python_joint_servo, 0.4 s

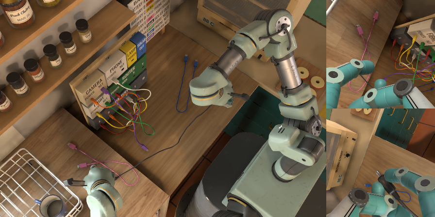R joints 138 14 -106 114 -101 145 128, 309 -152 365, -10 -63 -77, 13 76 -64, 18, tips 0 28 101, 15 6 146, -7 0 143. L joints 118 78 -96 121 -111 80 -1, 485 337 298, 58 -26 -77, 70 -32 64, 28, tips 0 -29 102, 16 -9 146, -16 -10 147. Torso joints 389. Base. Camera 148 435 1333, 27 -36 -89, -77 -64 2
right.servo_j([2.404, 0.236, -1.852, 1.993, -1.762, 2.530, 2.241])
right.gripper.move(0.018)
right.move_thumb(0.000, 0.028, 0.101)
right.move_index(0.015, 0.006, 0.146)
right.move_middle(-0.007, 0.000, 0.143)
left.servo_j([2.060, 1.355, -1.674, 2.119, -1.936, 1.402, -0.012])
left.gripper.move(0.028)
left.move_thumb(0.000, -0.029, 0.102)
left.move_index(0.016, -0.009, 0.146)
left.move_middle(-0.016, -0.010, 0.147)
torso.move(0.389)
base.move(0.000, 0.000, 0.000)

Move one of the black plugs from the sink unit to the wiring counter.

right.servo_j([2.577, 0.506, -2.116, 2.070, -1.903, 2.583, 1.983])
right.gripper.move(0.003)
right.move_index(0.005, 0.003, 0.141)
right.move_middle(0.003, 0.000, 0.139)
left.servo_j([2.061, 1.355, -1.673, 2.116, -1.934, 1.403, -0.015])
left.move_index(0.017, -0.009, 0.147)
left.move_middle(-0.016, -0.009, 0.147)
